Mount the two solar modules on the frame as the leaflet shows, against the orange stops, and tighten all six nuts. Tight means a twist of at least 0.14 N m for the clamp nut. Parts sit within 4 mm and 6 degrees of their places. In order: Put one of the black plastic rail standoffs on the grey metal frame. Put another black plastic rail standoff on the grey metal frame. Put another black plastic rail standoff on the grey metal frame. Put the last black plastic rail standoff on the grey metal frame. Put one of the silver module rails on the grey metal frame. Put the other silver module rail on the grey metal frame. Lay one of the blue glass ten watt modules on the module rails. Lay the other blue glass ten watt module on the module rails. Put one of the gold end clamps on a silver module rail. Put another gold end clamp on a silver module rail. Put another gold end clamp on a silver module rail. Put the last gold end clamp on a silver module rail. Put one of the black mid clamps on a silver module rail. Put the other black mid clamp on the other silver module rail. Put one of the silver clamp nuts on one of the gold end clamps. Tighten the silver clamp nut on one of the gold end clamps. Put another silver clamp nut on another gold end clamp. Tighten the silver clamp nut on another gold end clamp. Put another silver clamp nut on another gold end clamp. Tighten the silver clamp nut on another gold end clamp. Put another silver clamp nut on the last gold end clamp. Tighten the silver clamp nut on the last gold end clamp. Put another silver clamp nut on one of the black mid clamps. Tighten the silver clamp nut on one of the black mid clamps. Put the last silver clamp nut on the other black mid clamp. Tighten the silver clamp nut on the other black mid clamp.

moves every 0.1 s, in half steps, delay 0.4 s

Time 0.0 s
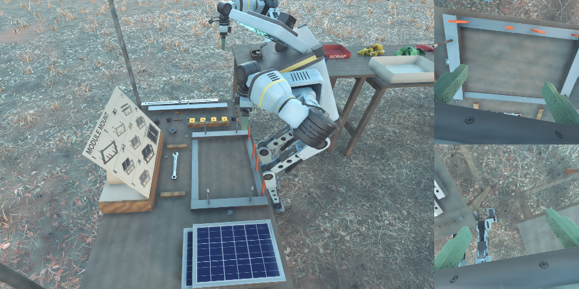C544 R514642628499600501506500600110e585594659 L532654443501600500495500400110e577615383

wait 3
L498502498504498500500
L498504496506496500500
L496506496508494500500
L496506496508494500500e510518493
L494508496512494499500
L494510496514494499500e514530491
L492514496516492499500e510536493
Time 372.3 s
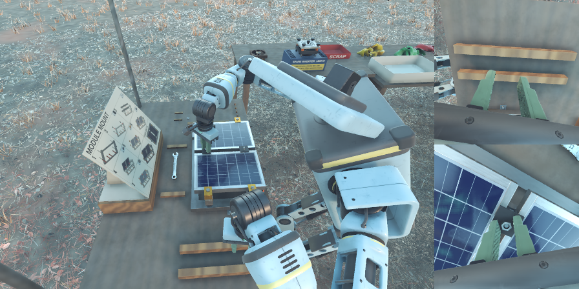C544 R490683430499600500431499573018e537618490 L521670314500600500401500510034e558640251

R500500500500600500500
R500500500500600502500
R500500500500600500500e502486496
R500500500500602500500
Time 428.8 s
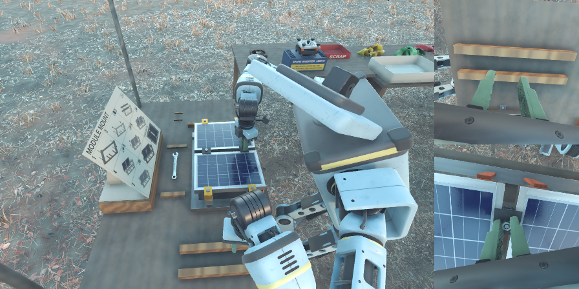C544 R533684433499600499533499405012e549623508 L521670314500600500401500510034e558641251

R500500502500612500500e502490498
R500500502500614498500
R500500502502614498500e500488496
R500500502502614498500
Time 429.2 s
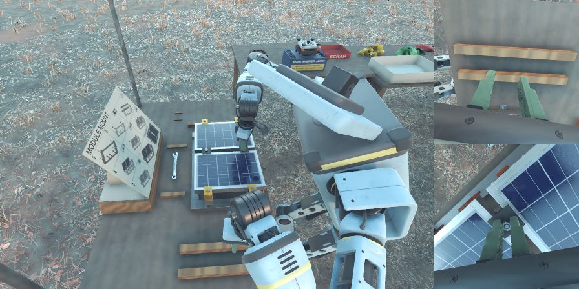C544 R533684433499600500451499413012e549621508 L521670314500600500401500510034e558641251

R500500502502612500500e502486500
R500500502500612500500
R500500502500612500500
R500500502502614498500e500488496
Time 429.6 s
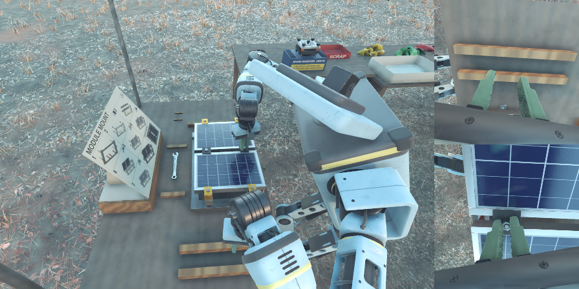C544 R533684433499600499403499477012e550620508 L521670314500600500401500510034e558641251

R502500502502614498500
R502500502500612500500e504484498
R502500502500614500500
R502502502500614498500
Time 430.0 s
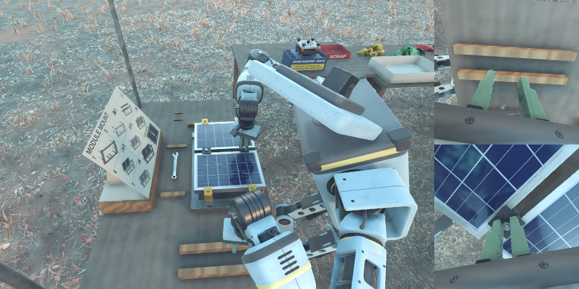C544 R533684433499600499418499557012e550618507 L521670314500600500401500510034e558641251

R502502502500614498500e502488496
R502502502500612498500
R502502502502612498500
R502502500500612498500e502488498
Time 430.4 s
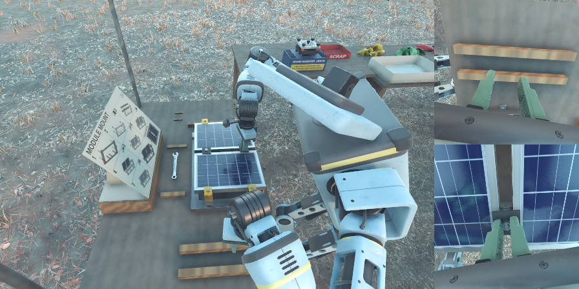C544 R533684433499600499487500599012e550615507 L521670314500600500401500510034e558641251

R502502500500612500500
R500502500500606500500
R500500500500566498500
R500500500500526498500
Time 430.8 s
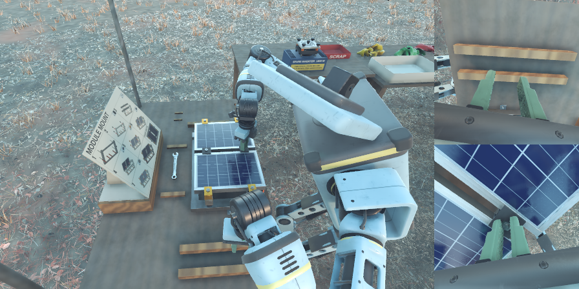C544 R533684433499600500565501576012e551613506 L521670314500600500401500510034e558641251

hold
hold
R500500500500452500510e500498500
R500500500500406500509
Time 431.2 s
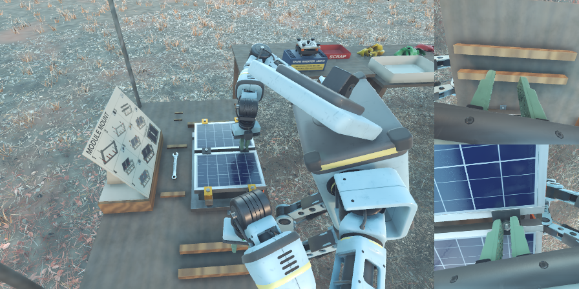C544 R533684433499600500599501517012e551611506 L521670314500600500401500510034e558641251

R500500500500390500500
R500502500500388500500e498512504
R500500500498388500500
R500500500500386500500e500506506
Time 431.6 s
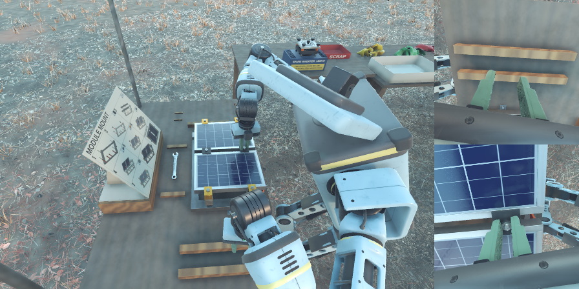C544 R533684433499600500596501528021e551611505 L521670314500600500401500510034e558641251

R500500500500386500500
R500500500500386500500
R500500500500388500500e498510502
R500500500500388500500
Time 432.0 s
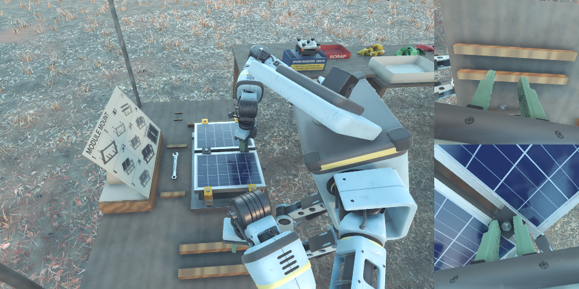C544 R533684433499600500545501589021e550614506 L521670314500600500401500510034e558642251

R500500500500388500500
R500500500498388500500e500510502
R500500500498388500500
R500498500500386500500
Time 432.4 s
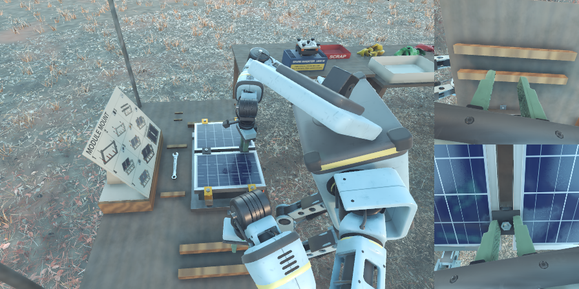C544 R533684433499600500463500593021e550616507 L521670314500600500401500510034e558641251

R500500500500386500500e498506500
R500500500500388500500
R500500500500386502500
R500500500498386502500e500510500
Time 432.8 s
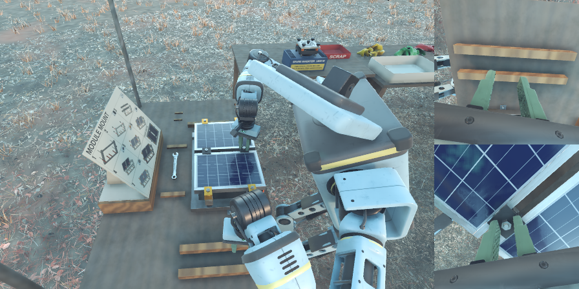C544 R533684433499600499407500536021e550618507 L521670314500600500401500510034e558641251

R500500500500386500500
R500500500500386500500e498506498
R500500500500386500500
R500500500498388500500
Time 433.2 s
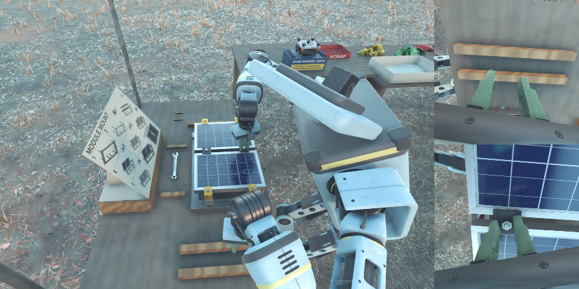C544 R533684433499600500411499455021e549620508 L521670314500600500401500510034e558641251

R500500500500388500500e500504502
R500500500500388500500
R500500500500386500500
R500500500498402500486e500508502
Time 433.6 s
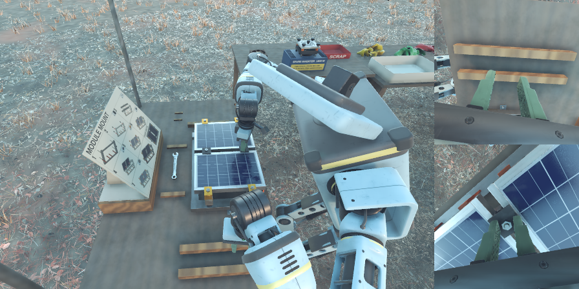C544 R533684433499600500474500404021e549622508 L521670314500600500401500510034e558641251

R500500500498480500500
R500500500500564500500
R500500500502604500500e500490498
R500500500502612500500
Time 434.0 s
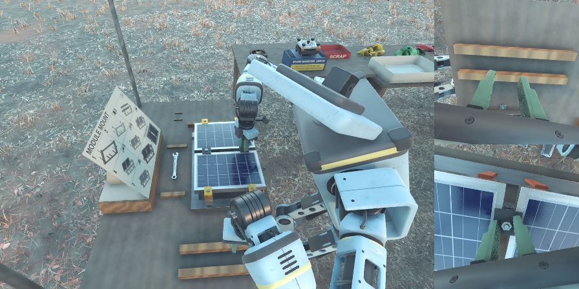C544 R533684433500600500554500416021e549624508 L521670314500600500401500510034e558641251

R500500500500614500500e502490500
R500500500500614500500
R500500500500612500500e502486498
R500500500500612500500
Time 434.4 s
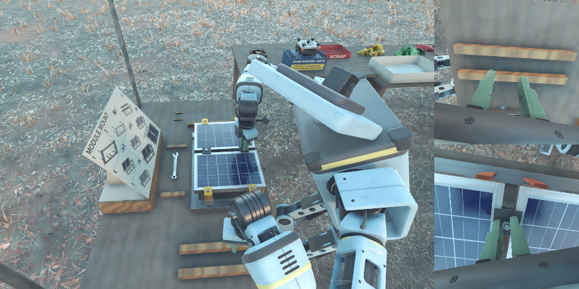C544 R533684433499600500532500405012e549623508 L521670314500600500401500510034e558641251

R500500500500612498500
R500500502502614498500e500494500
R500500502502614498500
R500500502502614500500e502486500
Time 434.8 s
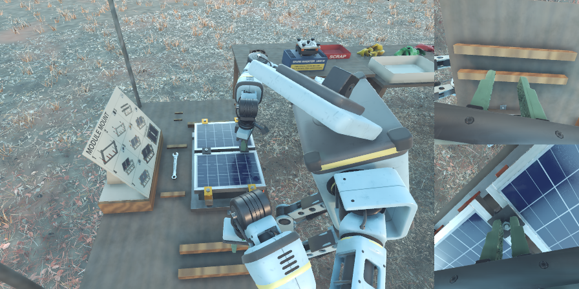C544 R533684433499600499451499413012e549621508 L521670314500600500401500510034e558641251

R500500502500612500500
R500500502500612500500e502488496
R500500502500612498500
R500500502502612498500e500488496
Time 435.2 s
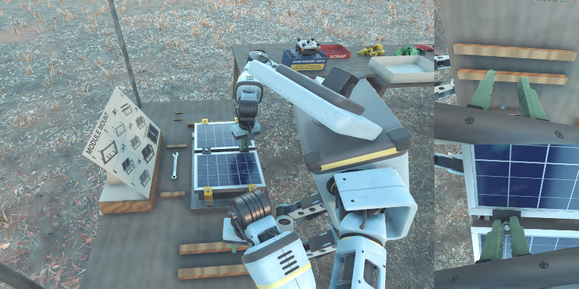C544 R533684433499600500403499478012e550620508 L521670314500600500401500510034e558641251

R500500502502614498500
R500500502500614500500e504486500
R500500502500614500500
R502500502500612498500
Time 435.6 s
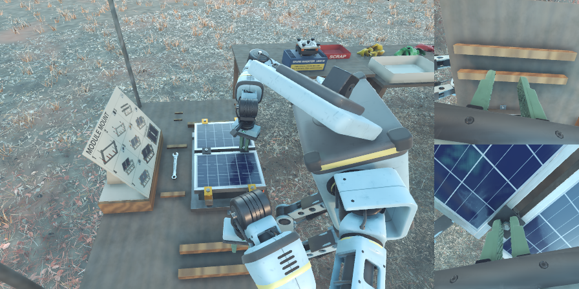C544 R533684433499600499418500557012e550618507 L521670314500600500401500510034e558641251

R502500502500612498500e502490496
R500500502502614500500
R500500502502612500500e502482496
R500500502500612500500
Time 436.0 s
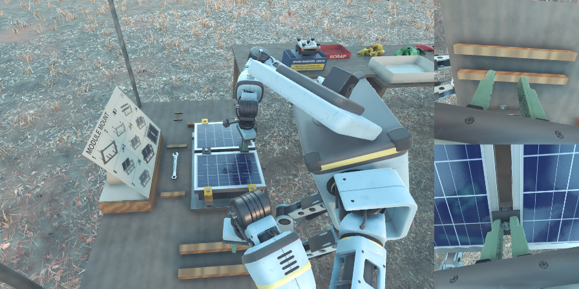C544 R533684433499600499487500599012e550615507 L521670314500600500401500510034e558641251

R500500502500612500500
R500500500500606498500e502486496
R500500500500566500500
R500500500500526500500
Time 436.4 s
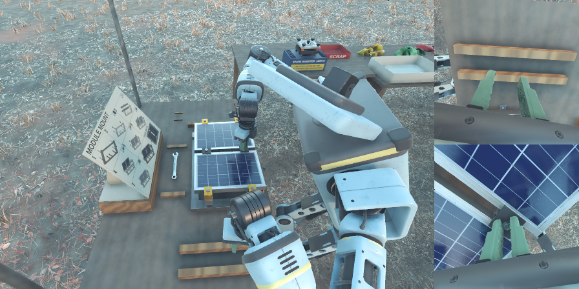C544 R533684433499600500565501576012e551613506 L521670314500600500401500510034e558641251

hold
hold
R500500500500456500510
R500500500500414500509
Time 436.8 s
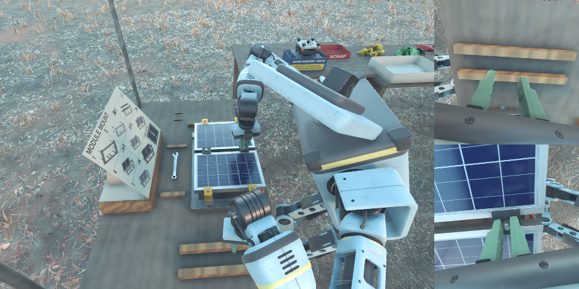C544 R533684433499600499599501517012e551610505 L521670314500600500401500510034e558641251

R500500500500398500500e498510502
R500500502500398500500
R500500500500396500500
R500500500500396500500e498510502
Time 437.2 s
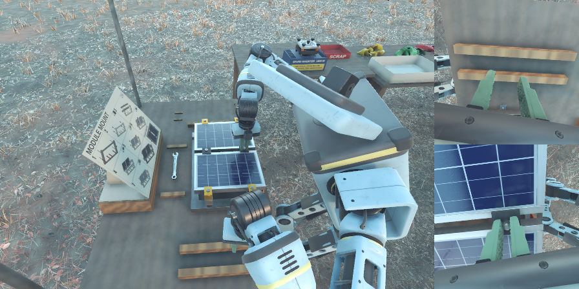C544 R533684433499600500597501526013e551611506 L521670314500600500401500510034e558641251

R500500500500398500500
R500498500500398500500
R500500500500398500500e498510502
R500500500500396500500
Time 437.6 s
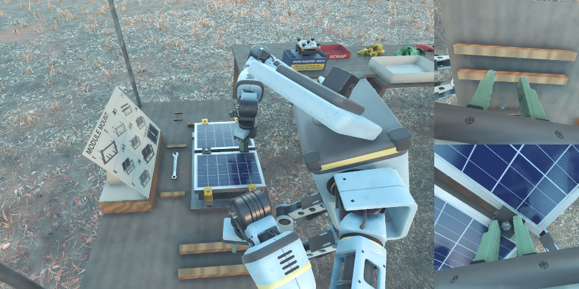C544 R533684433499600500552501585021e550614506 L521670314500600500401500510034e558641251

R500500500500396500500e500504504
R500500500500410500479
R500500500500480500500
R500500500500558500500
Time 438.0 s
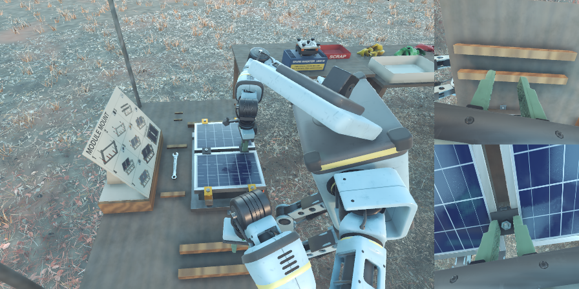C544 R533684433499600500480500598021e550616507 L521670314500600500401500510034e558641251

R500500500500596500500e502488498
R500500500500604500500
R500500500500604500500
R500500500500602500500e502488498
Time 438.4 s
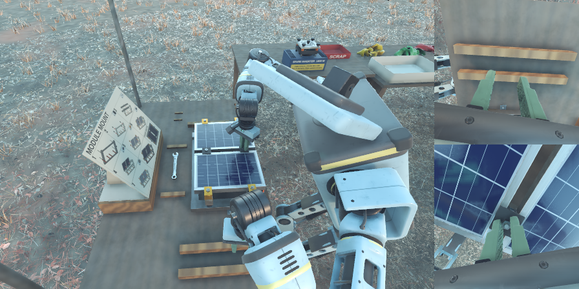C544 R533684433499600500434500575012e550617507 L521670314500600500401500510034e558641251

R500500502500602500500
R500500502500604500500
R500500502500604500500e504486498
R500500502500598500500
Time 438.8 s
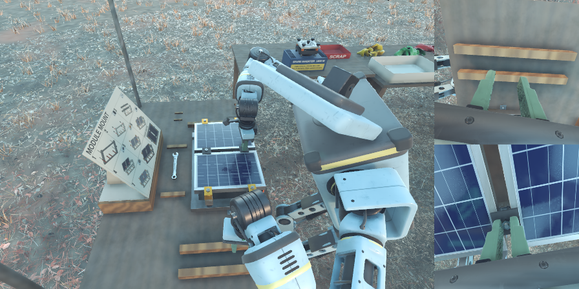C544 R533684433499600500501500600012e550615507 L521670314500600500401500510034e558641251

R500500500500488500500
hold
hold
hold
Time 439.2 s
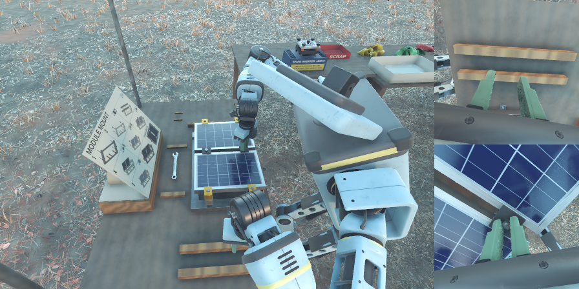C544 R533684433499600499569501572012e551613506 L521670314500600500401500510034e558641251

hold
R500500500500512500500
R500500500500524500500
R500500500500520500500
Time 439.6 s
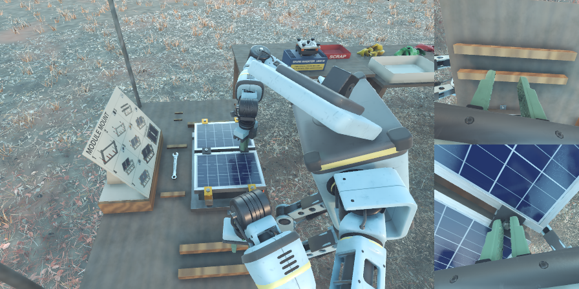C544 R533684433499600499566501575012e550613506 L521670314500600500401500510034e558641251

hold
hold
R500500500500502500510
R500500500500502500509
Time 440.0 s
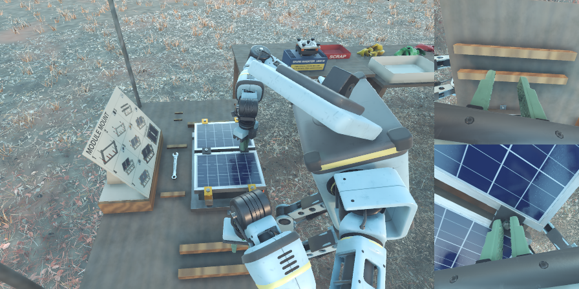C544 R533684433499600500571501570012e550613506 L521670314500600500401500510034e558641251

hold
hold
R500496502
R500474506
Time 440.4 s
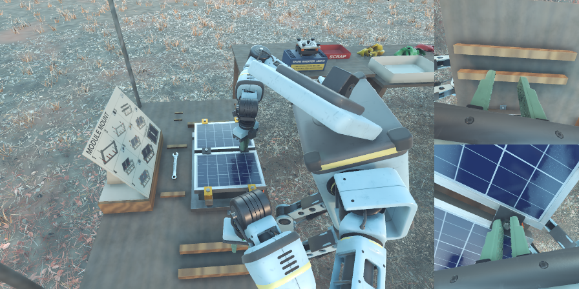C544 R533684433499600500574501568017e550613506 L521670314500600500401500510034e558641251

R501452516500500500539
R505442546e550480539
R509444578e578488562
R510444596
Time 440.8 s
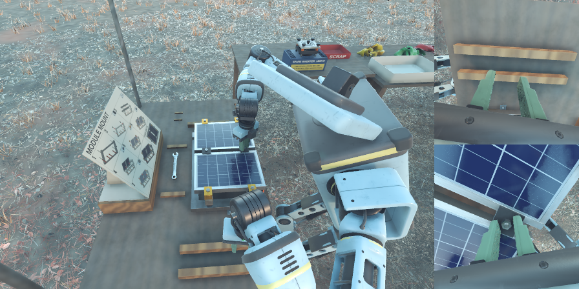C544 R533683433499600500574501567021e551613506 L521670314500600500401500510034e558641251

R512446597
R510446596
R510448596502498498500
R510448594
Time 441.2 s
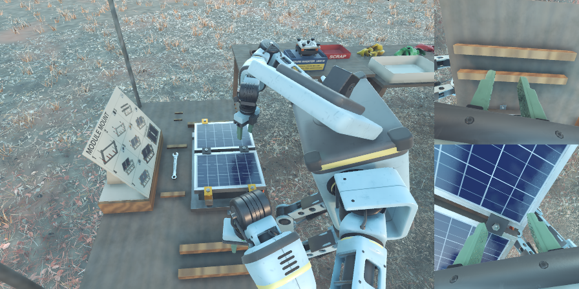C544 R534671445499600499574501567060e561610514 L521670314500600500401500510034e558641251

R509452588502500498500
R506462566
R502476542
R501490520
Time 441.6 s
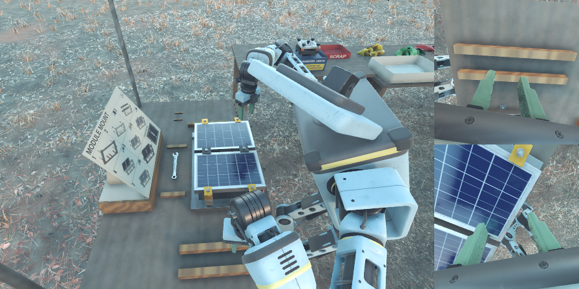C544 R536659465499600499574501568060e580614526 L521670314500600500401500510034e558641251

hold
R500500500
hold
hold
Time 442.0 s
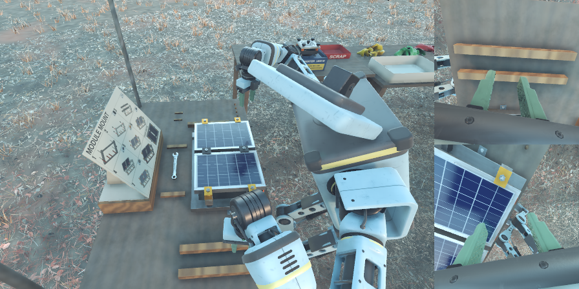C544 R538652478500600500574500568060e590618530 L521670314500600500401500510034e558641251

hold
hold
hold
hold
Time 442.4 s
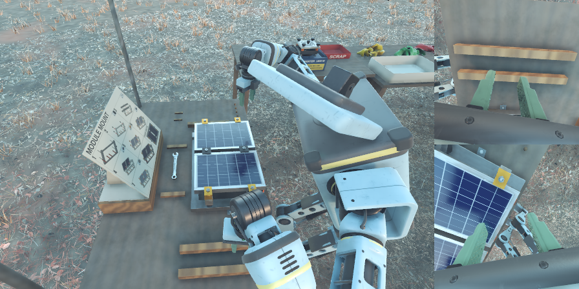C544 R538652478500600500574500568060e590618530 L521670314500600500401500510034e558641251

hold
hold
hold
hold
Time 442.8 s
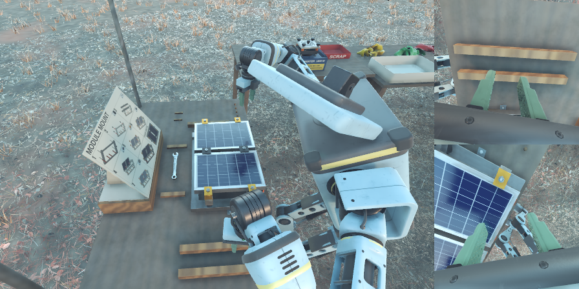C544 R538652478500600500574500568060e590618530 L521670314500600500401500510034e558641251

done
